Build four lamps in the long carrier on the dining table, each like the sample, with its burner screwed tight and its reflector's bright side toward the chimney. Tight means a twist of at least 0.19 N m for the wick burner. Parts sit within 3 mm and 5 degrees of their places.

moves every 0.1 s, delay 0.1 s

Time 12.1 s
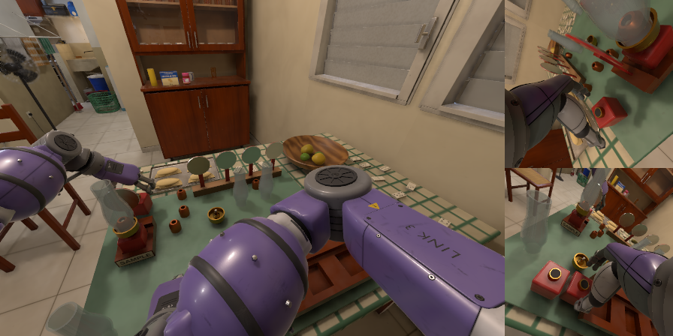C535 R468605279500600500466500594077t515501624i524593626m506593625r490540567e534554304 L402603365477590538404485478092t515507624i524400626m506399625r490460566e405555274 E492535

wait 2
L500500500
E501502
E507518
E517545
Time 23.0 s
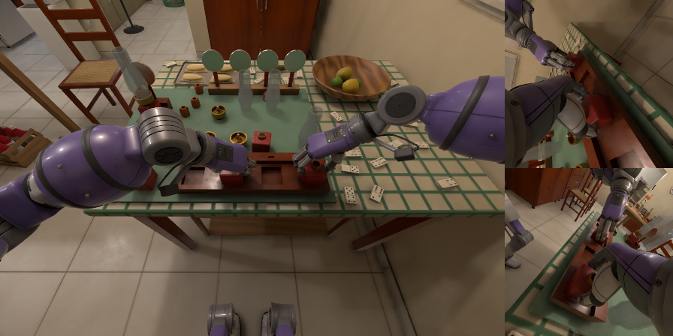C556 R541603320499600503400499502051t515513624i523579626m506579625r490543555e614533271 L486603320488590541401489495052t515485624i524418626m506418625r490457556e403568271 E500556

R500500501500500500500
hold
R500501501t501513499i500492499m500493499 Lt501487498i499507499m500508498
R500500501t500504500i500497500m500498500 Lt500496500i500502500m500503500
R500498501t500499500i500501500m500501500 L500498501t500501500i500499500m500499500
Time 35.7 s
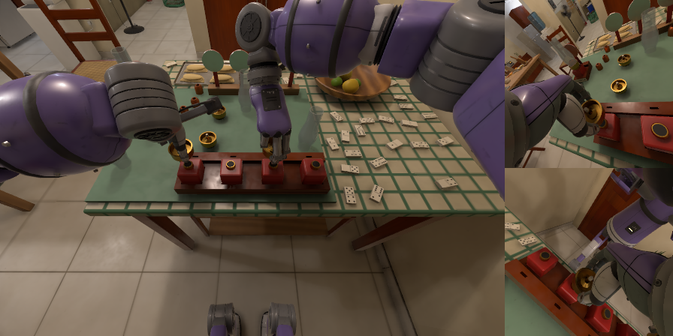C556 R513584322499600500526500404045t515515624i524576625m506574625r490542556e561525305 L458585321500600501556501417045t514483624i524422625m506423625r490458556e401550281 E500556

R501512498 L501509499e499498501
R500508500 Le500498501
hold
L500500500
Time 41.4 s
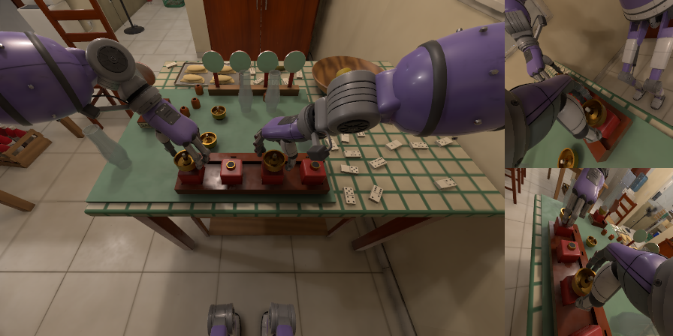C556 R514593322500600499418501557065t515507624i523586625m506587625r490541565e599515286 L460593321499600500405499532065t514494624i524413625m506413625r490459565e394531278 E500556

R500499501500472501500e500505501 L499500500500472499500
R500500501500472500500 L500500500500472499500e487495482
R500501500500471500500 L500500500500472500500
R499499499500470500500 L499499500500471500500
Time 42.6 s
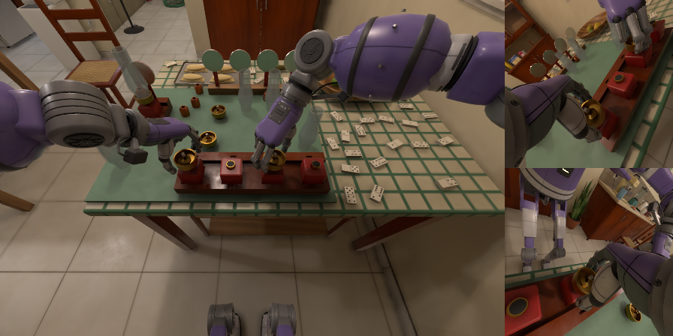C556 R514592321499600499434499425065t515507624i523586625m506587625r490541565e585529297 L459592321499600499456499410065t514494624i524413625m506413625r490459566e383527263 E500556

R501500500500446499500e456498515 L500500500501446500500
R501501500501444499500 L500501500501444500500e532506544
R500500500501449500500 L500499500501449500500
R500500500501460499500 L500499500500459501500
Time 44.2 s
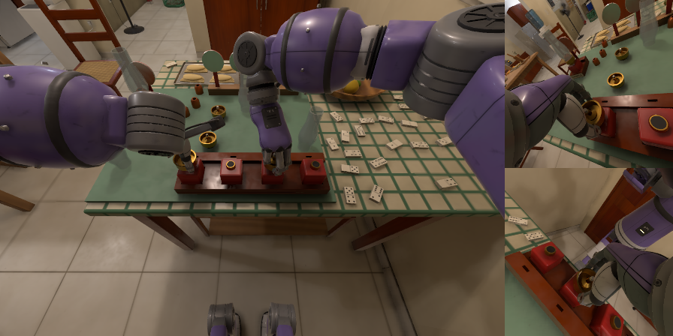C556 R514592321500600500530500405048t515515624i524578625m506578625r490541565e561528305 L459592321500600500555500416049t516486624i523422626m506422625r490459566e400531284 E500556

R500500500500526500500t503532492i498484497r500500497 L500500502500525500500t502469492i499515497r500500497
R500500500500539500500t503533491i498481496m499481495r500500497e527503494 L499500501500539500500t502465491i498519496m500518495r500500497
R499500501500549500500 L499500501500550500500t502465490
R499500501500554500500r500500497e541500487 L500500501500554500500r500500497e471494460
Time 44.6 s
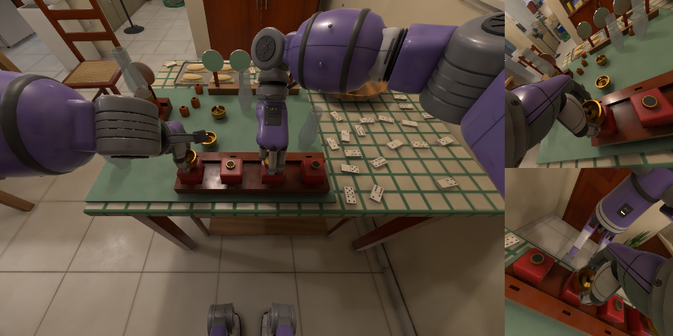C556 R514592321500600500489500401046t515517624i524578625m506578625r490541561e567529304 L459592321500600499516499401046t516485625i524424625m506424625r490459561e393529277 E500556

R500501501499553501500m500482495 L500500501500553500500e479489467
R500501502499548501500t504534490r500501497 L500500501500550500500t501465490r500499497
R500501502500543501500e534496483 L500500501501544499500
R500501501500540500500 L500500501500540499500
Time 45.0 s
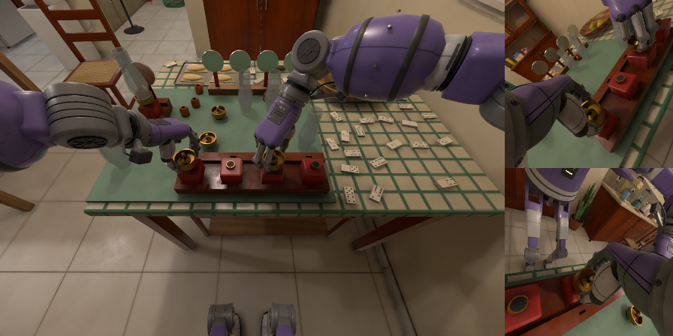C556 R514592321500600499431500428046t515517624i524577625m506577625r490541558e583529298 L459593321499600499453499412046t516484625i524424625m506424625r490459559e384526264 E500556

R500501501500537500500t502534490r500501499 L500500502500537499500r500499498
R500501501500536501500e523488484 L500500502500537499500
R500501501500537501500 L500500502500538500500e507499513
R500501502500536500500 L501500501500536500500
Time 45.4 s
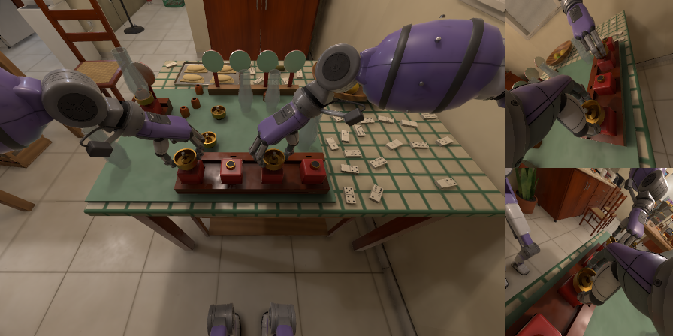C556 R514592321500600500403500475046t516516624i524577625m506577625r490542556e595526291 L459593321499600500414499449046t516484625i524424625m506424625r490458556e384525264 E500556

R499501502500531500500 L501500501500531499500
R500501501500528500500e500473496 L501500501500528499500e510503517
R500501501500527500500 L501500501500528500500
R500501501499527500500e494478499 L501500500500527500500
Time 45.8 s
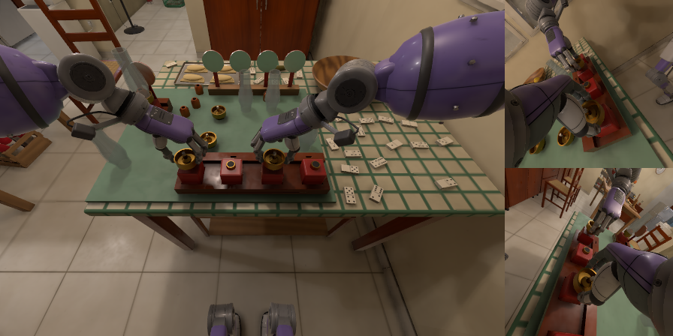C556 R514592322500600500403500526046t516516624i524577625m506577625r490543556e598516287 L459592321500600500400500499046t516484625i524424625m506424625r490458556e388526270 E500556

R500502500499527500500e503501498 L501501500500527500500
R500502500500529500500e511522497 L501501500500529500500
R500501502501530501500e512532498 L501500501500530500500
R501501503500533500500e505532501 L501501501500532501500e512503512
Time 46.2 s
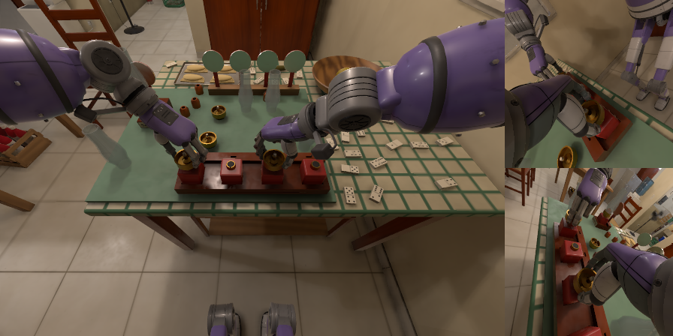C556 R514592321500600499421501561046t515516624i524576625m506577625r490543556e599514286 L459593321501600500408500538046t516484625i524424625m506424625r490458556e393527277 E500556

R501501502500542500500 L501501500500541501500e529500528
R501501502501551499500 L501501500500550501500
R502501502501557500500 L501500501500556501500e539498530
R502501502500556500500 L500501500500555501500t500465490r500499500
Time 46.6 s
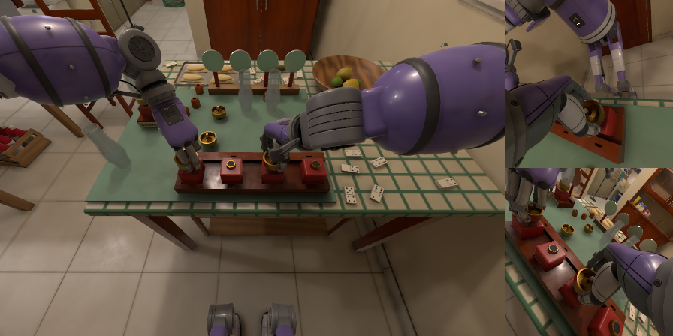C556 R514592321500600499471501596046t515516624i524576625m506577625r490543556e597524290 L460592321501600500447500585046t516484625i524424625m506424625r490458556e404528288 E500556

R501501502500548499500e459505524 L500500500500547501500e529495518
R501500501500537498500e463499519 L500500500500537501500
R501500501501521498500 L500500501501521501500
hold
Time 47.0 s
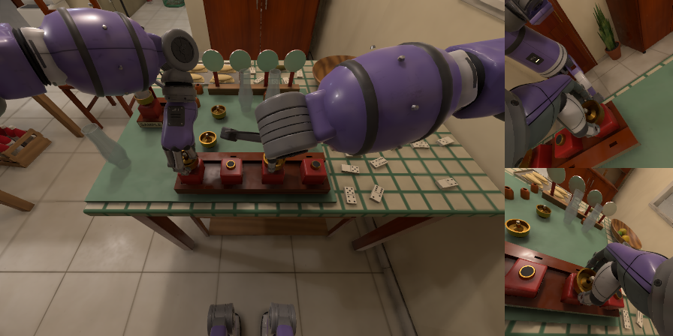C556 R514592321499600499531501595046t515516624i524576625m506577625r490543556e582526299 L460592320501600499506501600046t515484624i524424625m506423625r490457556e416526295 E500556

L500500501
hold
Rt503525494i499488498m500488497 Lt501475495i499512498m499513497
R501500501500499500500t501507499i500497499m500497499 L500500501500499500500t500493499i500504499m500504499
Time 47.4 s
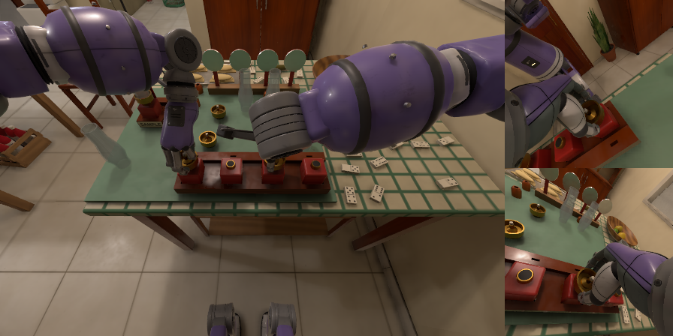C556 R514592321499600500534501594046t515516624i524576625m506577625r490543556e580526300 L460592320500600500508500600046t514484624i524424625m506423625r490457556e416526296 E500556

R501500501500498500500t500499500i500501500m500501500 L500500500500498500500t500501500i500499500m500499500
R501500501500498499500t500499500i500502500m500502500 L500500500500497500500t500501500i500499500
R501500501500495499500t500499500i500502500m500502500 L500500500500495500500t500501500i500498500m500499500
R500501501500486500500t500499500i500503500m500503500 L500500501500485500500t500502500i500498500m500498500
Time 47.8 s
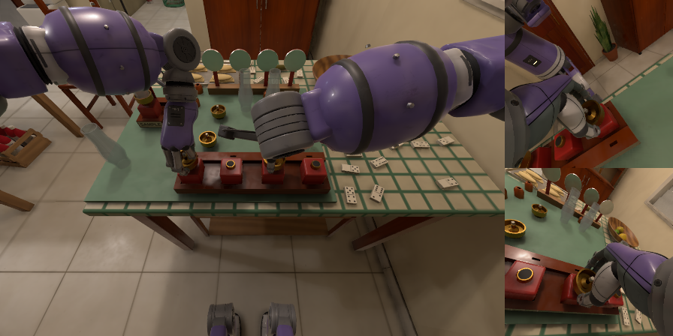C556 R514592321500600500531500595051t515512624i524578625m506578625r490543556e580526299 L460592320500600500505500600050t514487625i524422625m506421625r490457556e416526296 E500556

R500501500500474500500t500495500i500506500m500506500r500499502 L500500501500473500500t501506500i499494500m500494500r500501502
R500501500500459500500t499493500i500508500m500508500r500499505e536493480 L500500501501459500500t501508500i499490500m500489500r500501505e476499485
R500500500500448500500m500506500r500498506 L500500500500449500500t501506500m500492500r500501505
R500499499500444501500t500498500r500499506e538488472 L500500501500444500500t500502500i500497500m500498500r500501505
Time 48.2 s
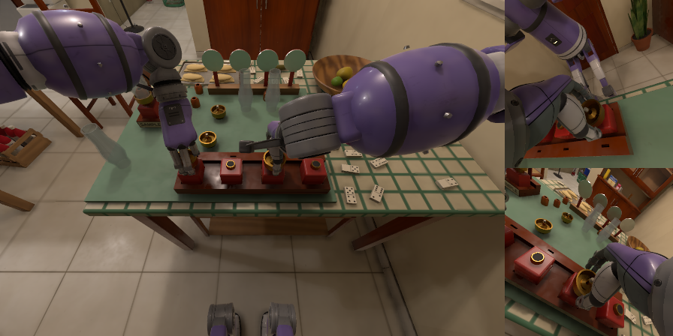C556 R514593322500600499487501599064t515506624i524585625m506585625r490541560e589525295 L460592321500600501461499592065t515493625i524413626m506413626r490458559e410528292 E500556

R500500499499445501500t500501500r500499505 L499501500500445500500i500501500r500501505
R499499500500454501500e513478486 L499500501500455499500r500502504e470497472
R499499501500463501500 L499500500500463499500r500501503
R500500501500468501500 L500500500500469499500i500501500
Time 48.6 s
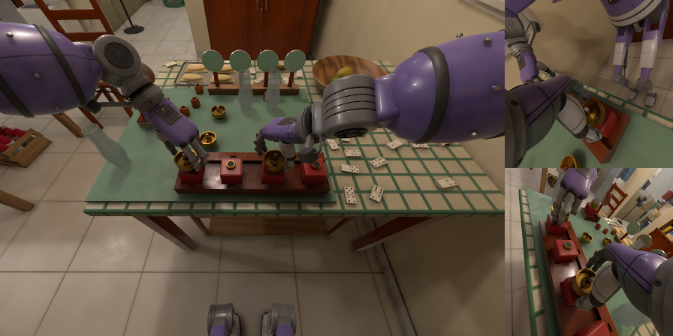C556 R514593321501600499425501566066t515506624i524587625m506587625r490540565e600519286 L459593321500600500410500544066t515494625i523413626m506413626r490460565e397527281 E500556

R500500501500469501500 L499500500500470499500
R500499501500471501500e494493503 L499500500500471500500
R499499501500471500500 L499500500500470500500e487493482
R499500500500471500500 L500500500501471500500
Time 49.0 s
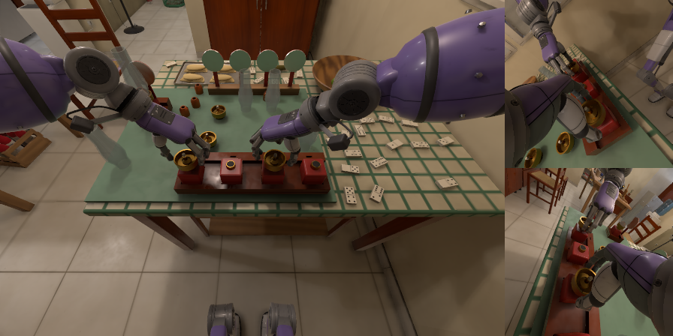C556 R514592322500600499404500529065t515506624i524587625m506587625r490540566e598512287 L459592321500600500400500502065t515494625i523413626m506413626r490460566e389526272 E500556

R500500499500469501500 L500499501501471500500e491488485
R500501499500466501500 L499500500500468500500
R499500499500465501500 L499500500500466500500
R499501499500464500500e480514515 L499501499499464500500e493500490
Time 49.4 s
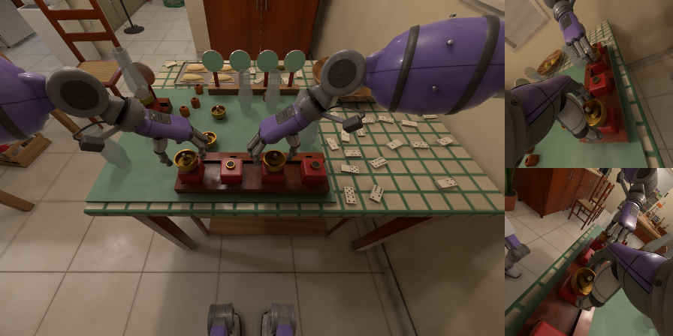C556 R514593322500600499401499484065t515506624i524587625m506587625r490540566e597522289 L459593321499600500409499459065t515494625i523413626m506413626r490460566e385522266 E500556

R500500499501464500500 L500500499500463500500
R499500500501464500500 L499500499500464500500
R500500500500464500500e473505515 L499499500501464499500
R500500500500459500500 L499500501500458500500
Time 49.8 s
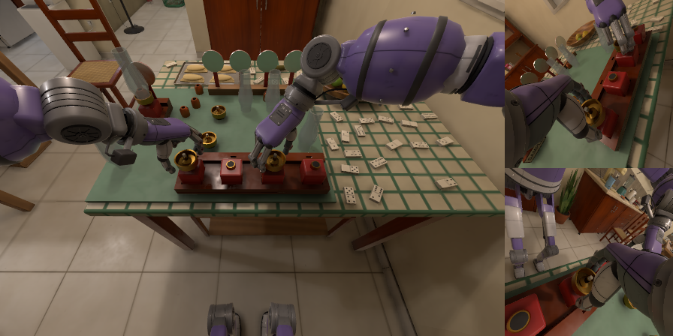C556 R513593321499600500422499437065t515506624i524587625m506587625r490540566e588528295 L459593321499600499441499419065t515494625i523413626m506413626r490460566e384523263 E500556

R500500500501452500500e459500518 L500500501501451500500
R500501499501448500500 L500499501501447500500
R500500499501443499500 L500499500501443500500e532502544
R500500499500448499500 L500500500500448500500
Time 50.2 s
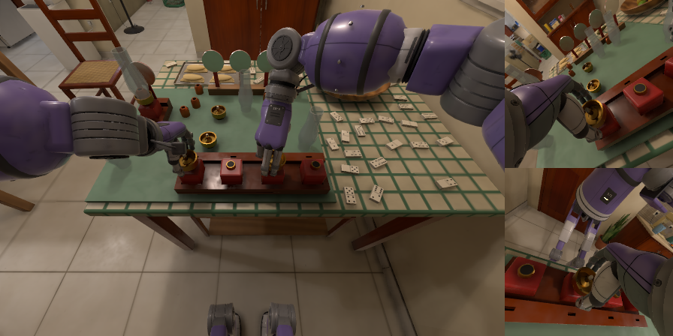C556 R514593321498600500481499402065t515506624i524587625m506587625r490540566e573529302 L458593321500600500508500400065t515494625i523413626m506413626r490460566e388526271 E500556

R501500500500458499500e471495506 L500500500500457501500
R501500500500472500500 L500500499500471501500
R501500500501488500500
R500501500
